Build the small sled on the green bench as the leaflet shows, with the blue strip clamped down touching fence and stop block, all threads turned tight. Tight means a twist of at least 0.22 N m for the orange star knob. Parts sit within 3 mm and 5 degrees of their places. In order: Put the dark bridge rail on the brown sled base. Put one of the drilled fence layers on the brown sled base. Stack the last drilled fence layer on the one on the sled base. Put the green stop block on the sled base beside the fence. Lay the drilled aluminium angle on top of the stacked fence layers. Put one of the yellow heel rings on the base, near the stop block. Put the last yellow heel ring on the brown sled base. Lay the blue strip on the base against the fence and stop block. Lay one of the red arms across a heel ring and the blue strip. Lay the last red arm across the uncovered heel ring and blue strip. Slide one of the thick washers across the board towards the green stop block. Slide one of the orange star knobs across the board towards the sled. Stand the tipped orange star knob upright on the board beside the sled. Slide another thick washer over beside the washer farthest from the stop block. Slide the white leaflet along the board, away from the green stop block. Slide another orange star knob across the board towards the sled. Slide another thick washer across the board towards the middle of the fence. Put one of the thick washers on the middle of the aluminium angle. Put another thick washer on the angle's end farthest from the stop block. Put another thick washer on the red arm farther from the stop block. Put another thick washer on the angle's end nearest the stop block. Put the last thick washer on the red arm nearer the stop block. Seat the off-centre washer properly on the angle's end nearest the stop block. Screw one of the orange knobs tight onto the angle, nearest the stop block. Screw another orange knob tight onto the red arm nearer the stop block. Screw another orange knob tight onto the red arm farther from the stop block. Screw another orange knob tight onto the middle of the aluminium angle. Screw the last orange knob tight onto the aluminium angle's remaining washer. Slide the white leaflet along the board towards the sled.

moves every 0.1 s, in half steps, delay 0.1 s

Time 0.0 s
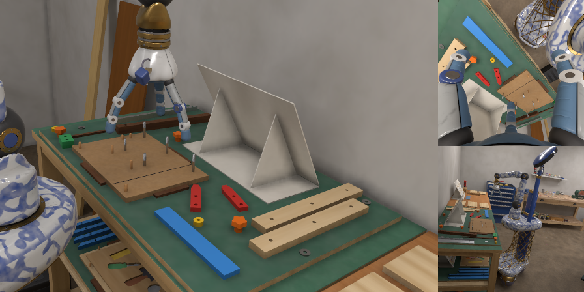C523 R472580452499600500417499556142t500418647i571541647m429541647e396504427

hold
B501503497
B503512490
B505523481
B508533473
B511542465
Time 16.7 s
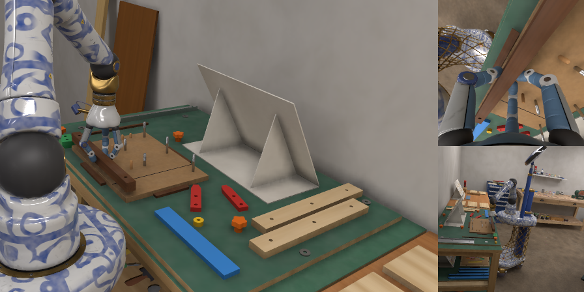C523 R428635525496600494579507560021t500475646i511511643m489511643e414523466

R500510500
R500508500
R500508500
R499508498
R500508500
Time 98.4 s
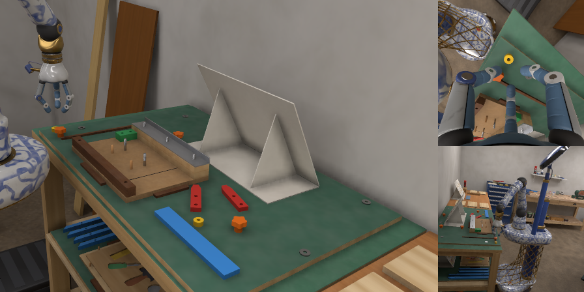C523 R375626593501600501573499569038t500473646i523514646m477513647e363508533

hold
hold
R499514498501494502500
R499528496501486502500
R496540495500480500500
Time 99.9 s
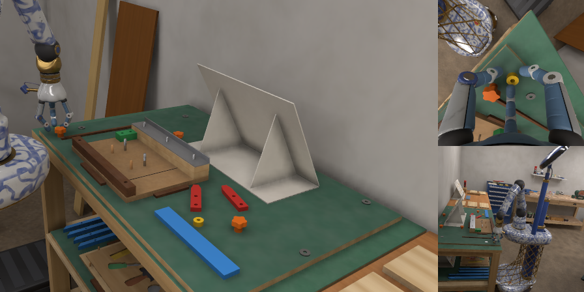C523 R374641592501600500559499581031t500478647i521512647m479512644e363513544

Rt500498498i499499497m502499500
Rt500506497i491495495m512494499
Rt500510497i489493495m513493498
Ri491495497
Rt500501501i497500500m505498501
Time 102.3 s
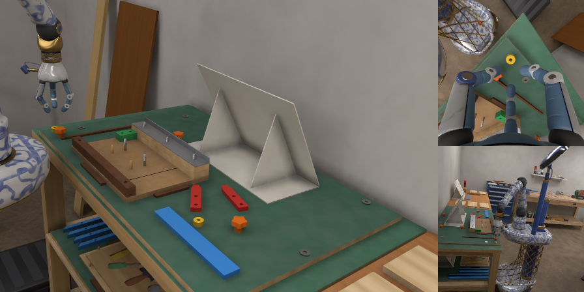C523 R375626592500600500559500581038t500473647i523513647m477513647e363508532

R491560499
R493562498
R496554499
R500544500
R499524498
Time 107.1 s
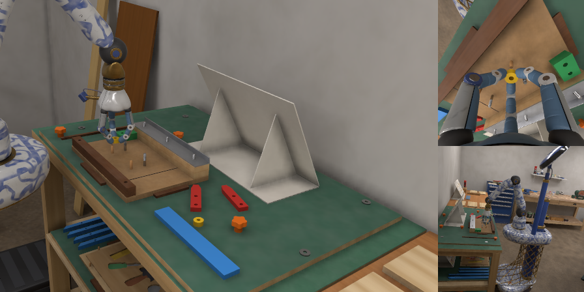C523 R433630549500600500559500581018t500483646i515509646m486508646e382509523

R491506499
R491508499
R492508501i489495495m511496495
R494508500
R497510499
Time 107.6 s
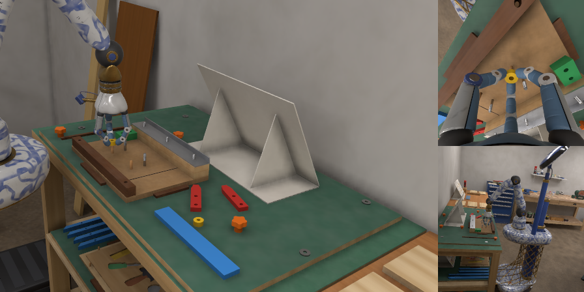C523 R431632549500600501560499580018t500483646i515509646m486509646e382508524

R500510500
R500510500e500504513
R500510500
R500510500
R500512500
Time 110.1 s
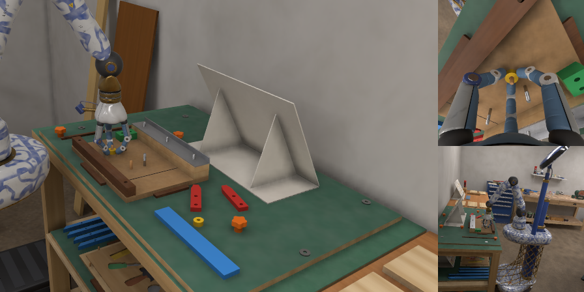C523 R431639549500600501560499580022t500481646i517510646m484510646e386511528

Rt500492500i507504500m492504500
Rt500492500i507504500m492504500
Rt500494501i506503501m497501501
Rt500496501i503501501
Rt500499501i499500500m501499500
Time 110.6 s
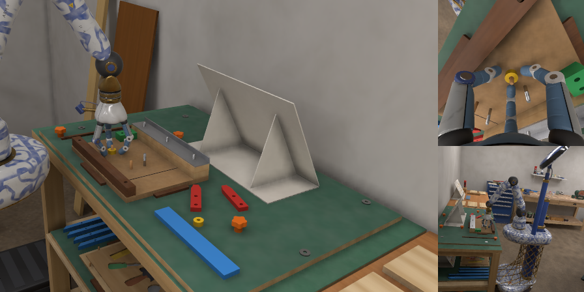C523 R431639549500600501560499580040t500472646i525514646m477513647e386511528

Rt500504499i493496498m505497498
Rt500509498i489494496m510494496
Rt500509497i489494496m510494496
R500494500t500507498i492496497m508496497
R500470500t500495502i507504503m493504503
R502444495500498500500i509505504m491506504
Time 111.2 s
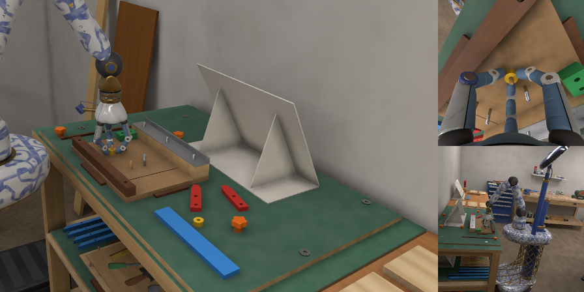C523 R431639549500600501560499580021t500480644i516509644m485509644e386511528

R512426481500496500500i510506504m490506504
R529426464500492500500i503502501m496502501
R550452439498486501500m500500499
R565482421498480501500i498499499
R571500414498478501500
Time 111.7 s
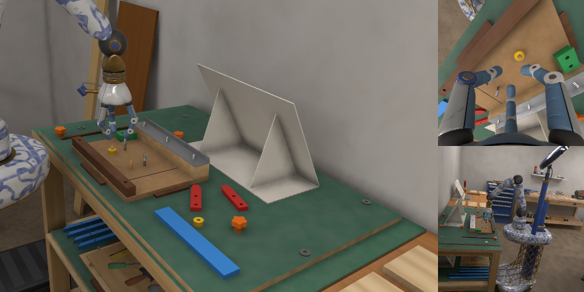C523 R437623541500600501554499584038t500474647i524514647m476514647e379506518

R570502413497478499500
R568502413497480499500
R570502413497480499500
R570504413497480499500
R571504414499478498500
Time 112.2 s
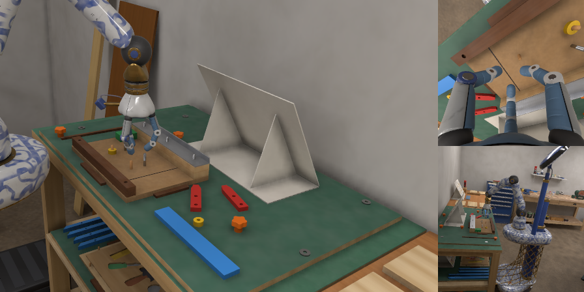C523 R456623519500600500537500593037t500474647i523513647m477513646e392510516

R569502415499478498500
R571502414497480499500
R569502415497480499500
R570504413499480498500e558538472
R570502413499480498500
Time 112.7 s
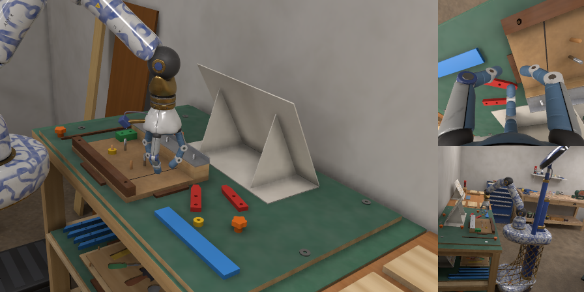C523 R475624496499600500517500598037t500474647i523513647m477513646e407518510

R571502414497478499500
R570502417499478498500
R564504424499482498500
R548502440499486498500
R532502460499490498500
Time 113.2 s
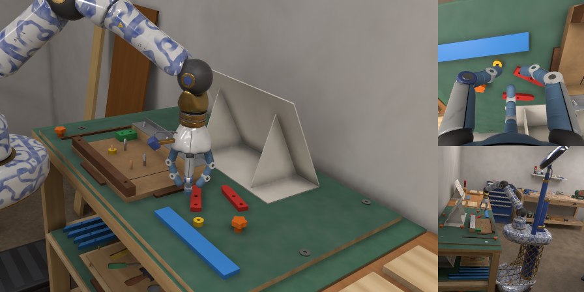C523 R493625474499600500498500600037t500474647i523513647m477513646e423531499

R517500481
hold
hold
hold
hold
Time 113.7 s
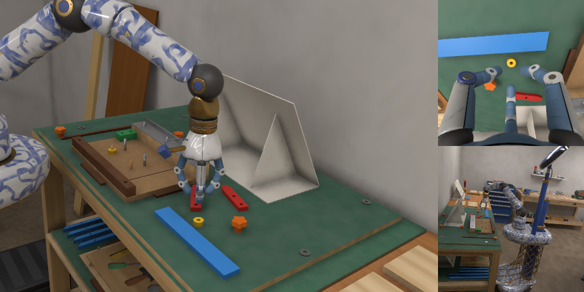C523 R498625468500600500494500600037t500474647i523513647m477513646e426535495

R503524503t500499500i501500500m499500500
R504548505
R503560503
R503558501
R502554499
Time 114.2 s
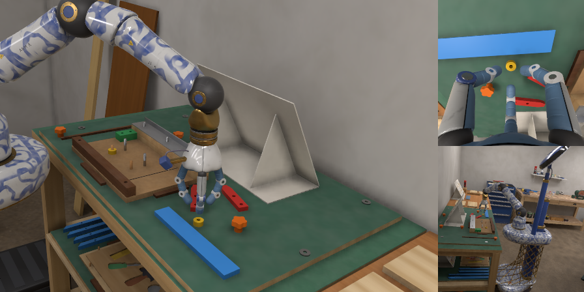C523 R498633469500600500494500600038t500473647i523513647m477513646e428538495

R500546500
R500526500
hold
hold
Rt500503500i498499500m502499500
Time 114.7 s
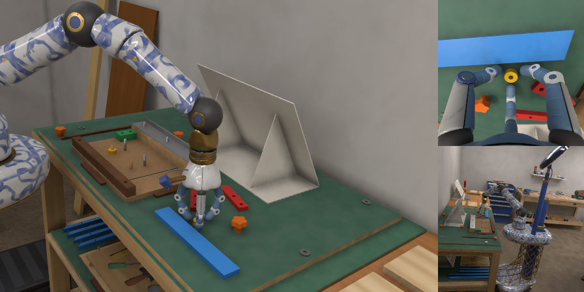C523 R499643469500600500494500600038t500473647i524513647m477513646e431542494

Rt500509500i493496500m507496500
Rt500512500i490494500m510495500
Rt500508500i490495500m510495500
Rt500504498i495497498m504498498
Rt500506497i492495496m507496496
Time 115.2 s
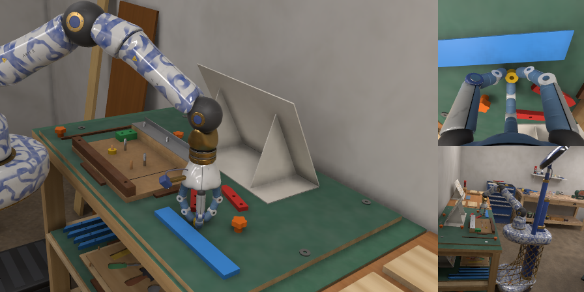C523 R499643469500600500494500600020t500483647i516509647m484509647e431542494

Rt500509496i489494494m510494494
hold
Rt500507497
hold
hold
R500476500m510495496
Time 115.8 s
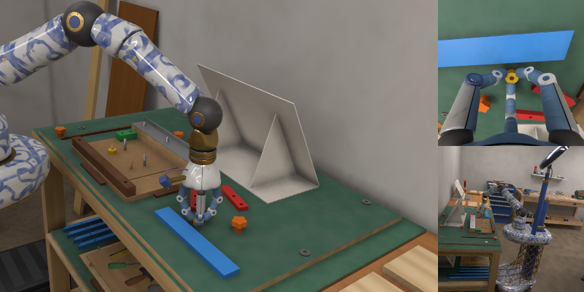C523 R499643469500600500494500600018t500484646i515509646m485508646e431542494

R498452501
R489432510500502500500e477464519
R479426525500506500500e468452529
R461448550500516500500e458446537
R444476569500526500500
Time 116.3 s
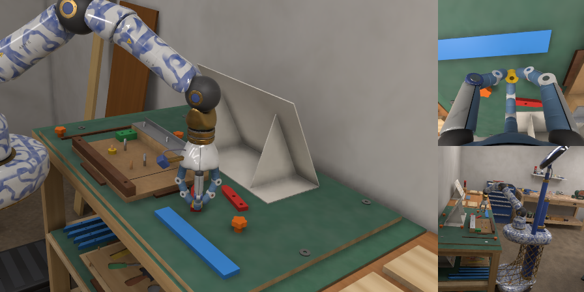C523 R496630471501600500496500600018t500484646i515509646m485508646e426534497

R436494576500528500500
R435502579501528502500
R435506579501530502500
R435504579501528502500
R436504581501528502500
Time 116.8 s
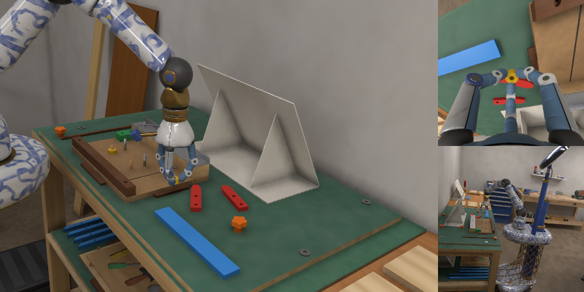C523 R480627491501600499521500598018t500484646i515509646m485508646e412521509

R435504579501528502500i490493494m510496495
R435506579503528501500
R435504579503528501500
R438504576501528502500
R443504572501526502500e460486530
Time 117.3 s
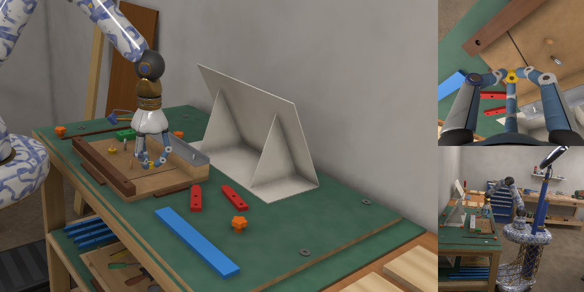C523 R462629512501600500546500589018t500484646i516508646m485509646e399514517

R456504554501518502500
R469502537501512502500
R485500518
R496500506502502499500
hold
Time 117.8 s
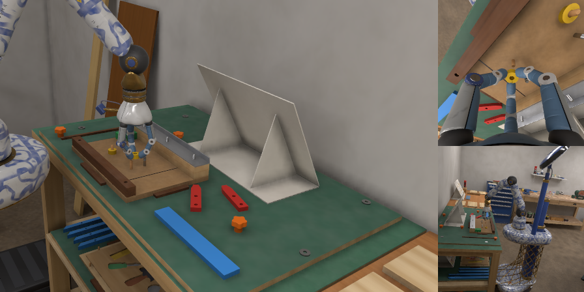C523 R452629524500600499559500581018t500484646i516508646m486509646e392511522

hold
R500500500501500502500
hold
Ri489495495m509495496
hold
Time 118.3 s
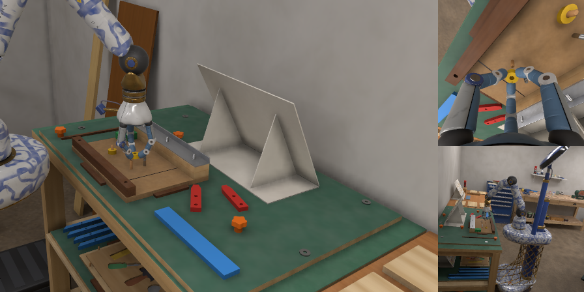C523 R452629524500600500559500580018t500484646i516508646m485509646e392511522

hold
R498500501
R494502502
R492504501498500501500
R492506501
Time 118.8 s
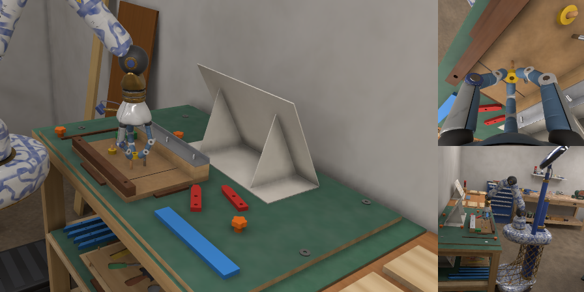C523 R451630525500600500559500580018t500484646i516509646m485509646e392511522

R492506503
R492506503501500502500
R492508501
R496510499
R498510501
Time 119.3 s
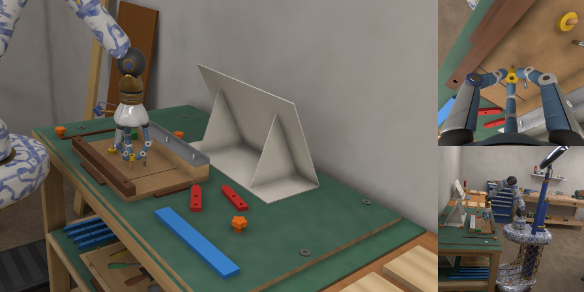C523 R449632525499600499559501580018t500484646i516509646m485508646e392511522

R500510500
R500510500
R500510500
R500510500
R500510500
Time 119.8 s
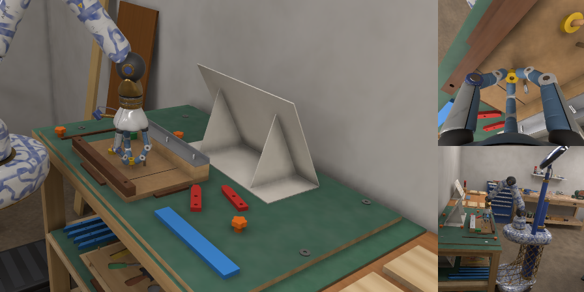C523 R449634525499600499559501580018t500484646i516509646m485509646e393512523

R500510500
R500510500
R500510500
R500510500
R500510500
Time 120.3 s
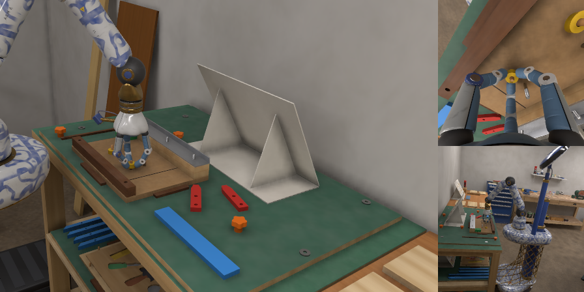C523 R449637525499600499559501580018t500484646i516509646m485509646e395514524

R499510498
R499508498
hold
R500500500
hold
R500500500
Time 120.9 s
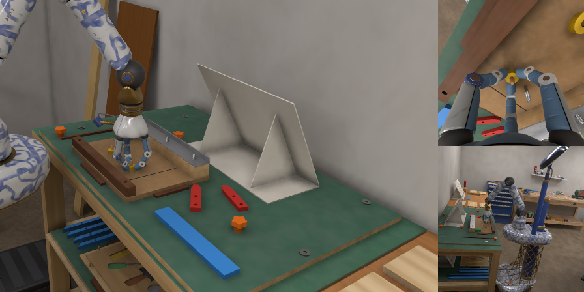C523 R449639525499600500559501580018t500484646i516509646m485509646e396514524

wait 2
Ri489493494m510496495
Rt500503498i494496497m506498497
Rt500501500i499500500m501500500
Rt500499500i501501500m499500500
Rt500499500i501501500m499501500
Rt500498500i502501500m498501500
Rt500497500i502501500m498501500
Rt500492500i505503500m494503500
Rm495503500
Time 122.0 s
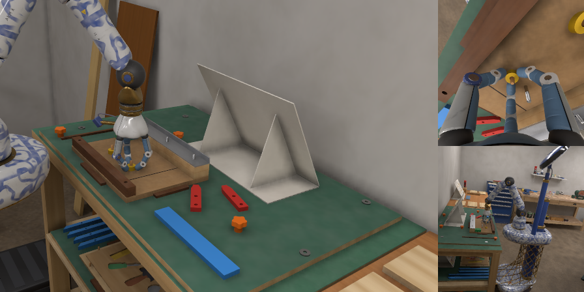C523 R449639525499600500559501580024t500482646i518510647m483510646e397514524

hold
hold
hold
hold
R500476500t500494500i505503500m495503500
R501448497t500489500i510506500m490506500
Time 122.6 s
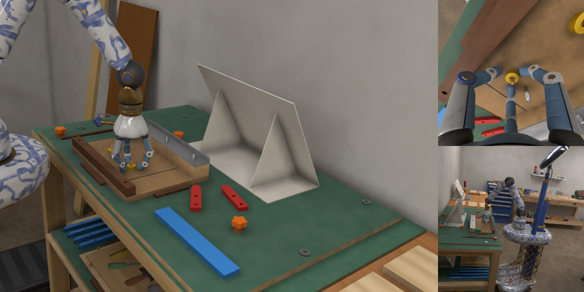C523 R449639525499600500559501580035t500475646i522513646m478513646e397514524

R508428486498502501500t500484500i514508500m486508500
R521424469t500487500i512507500m488507500
R538448446500506500500
R553478423500510500500
R559496412500510500500
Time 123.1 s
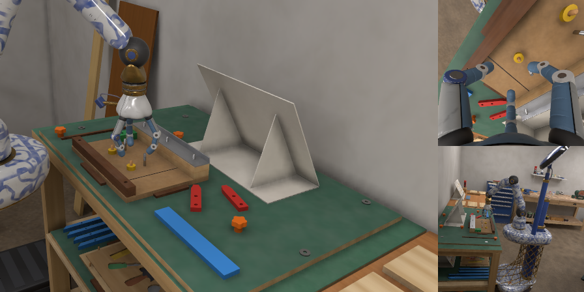C523 R453623519499600499561501579069t500458646i536521647m464521646e390510518

R559502412500510500500
R557502411499510498500
R558502413497510499500
R559502412497510499500
R559504412499510498500
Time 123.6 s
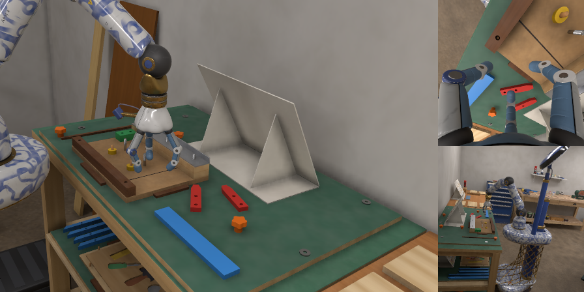C523 R469623495499600500568501573071t500457646i538522647m462522646e404516514

R559504410499510498500e556540473
R558502413499510498500
R558502415499510498500
R559504412499510498500
R558504415499510498500
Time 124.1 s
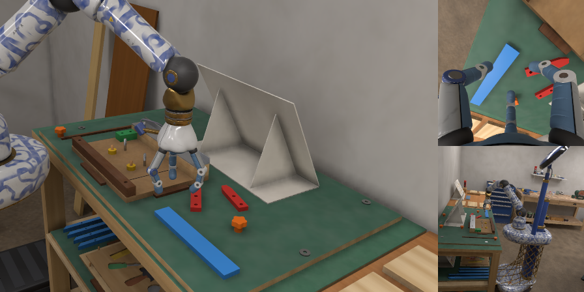C523 R484624475499600500574501567071t500457646i538522647m462522646e420528505

R554502421499508496500
R541502438499506496500
R527502458499504498500
R514500480
R506500493499502498500
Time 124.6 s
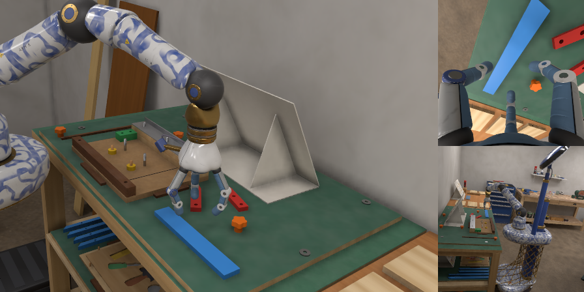C523 R498625454499600500579501561071t500457646i538522647m462522646e430541493

hold
hold
hold
R498522501
R498548501
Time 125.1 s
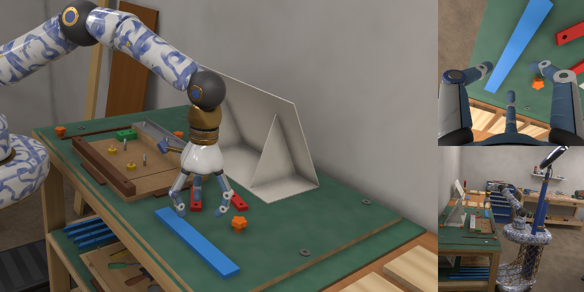C523 R499625453500600499579500561071t500457646i538522647m462522646e430541492

R498562501
R497562499
R497556499499502498500
R498546501e512518504
R500526500
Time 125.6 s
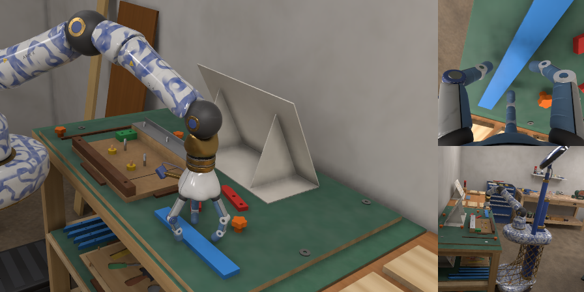C523 R498641453500600500580500560071t500457646i538522647m462522646e433546492

hold
hold
Rt500502500i498499500m502499500
Rt500508500i493496500m507496500
Rt500511500i490494500m510494500
Rt500511500i490494500m510494500
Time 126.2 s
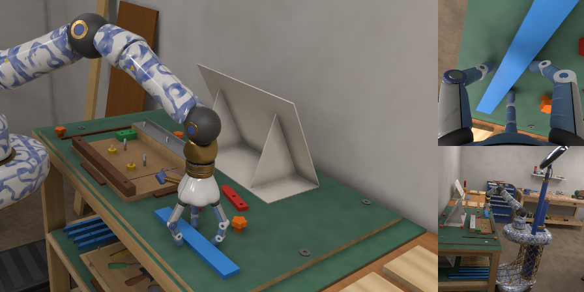C523 R498643453500600500580500560068t500459646i537521646m464521646e434548492

Rt500511500i490494500m510494500
Rt500499500i501500500m510494500
Rt500504498i496497498m504496498
Rt500510496i490493496m507493496
Rt500516495i485490494m509491494
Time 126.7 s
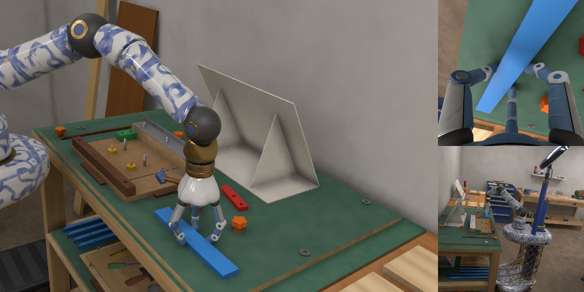C523 R498643453500600499580500560051t500464647i529518647m475517647e434548492

Ri488491496
Rt500516495i493490497m507490496
Rt500515496i494492497m507492497
Ri495492497
R500494500
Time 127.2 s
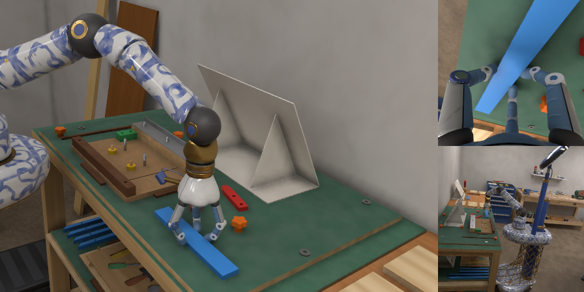C523 R498643453500600499580500560041t500465646i519516644m481516644e434548492

R500474500i497491498m503491498
R499446503
R498418505
R494406513i498490498m502490498
R484416538
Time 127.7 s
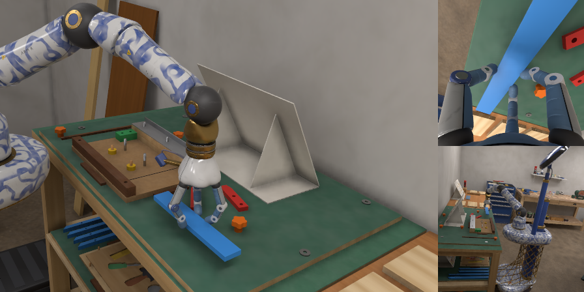C523 R498630454501600499580500560039t500465647i518516644m482516644e431543493

R472434568m501489498
R464462588
R461486597i499490498e459454562
R460496600
R459498602i496493497m505492497
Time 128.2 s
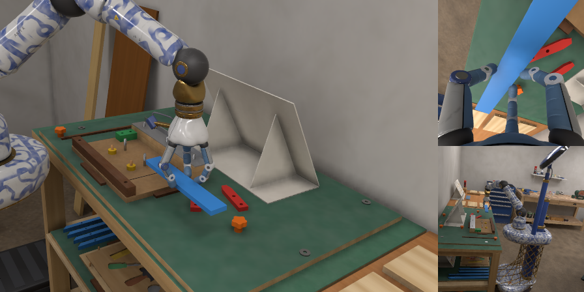C523 R489618474501600499580500560040t500465647i518515644m481515644e420528505

R458500601
R458502601
R459500602501498502500
R459500602
R460500600
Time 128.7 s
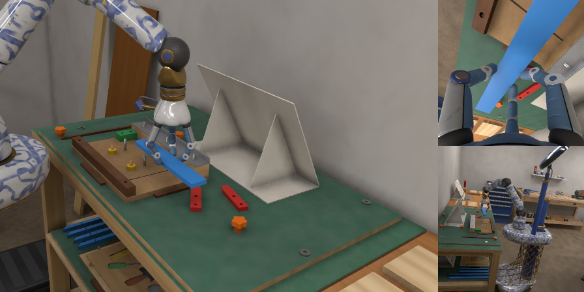C523 R478618501501600499580500561039t500465647i518516643m482516644e408519517

R460500600
R460498600e461488533
R458500601e463490533
R458500601503500501500e465492528
R461502597
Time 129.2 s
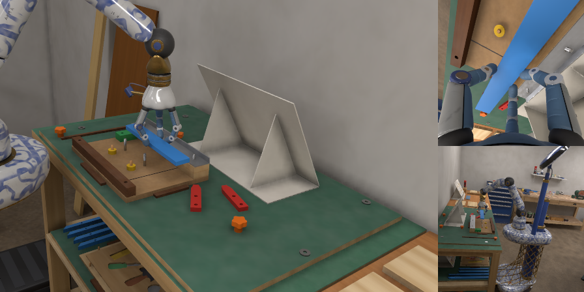C523 R466618528500600498580501561039t500465647i518516643m482516644e397515526

R463516592
R469530579
R481540547
R493540515
R499526498
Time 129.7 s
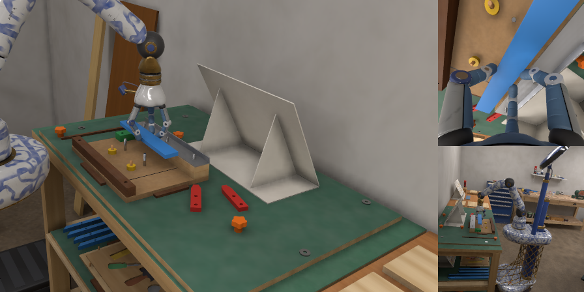C523 R458625547500600499580501561039t500465647i518516643m482516644e392516533

hold
hold
R500498500
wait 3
R500502500498500501500
R499504503493498505500
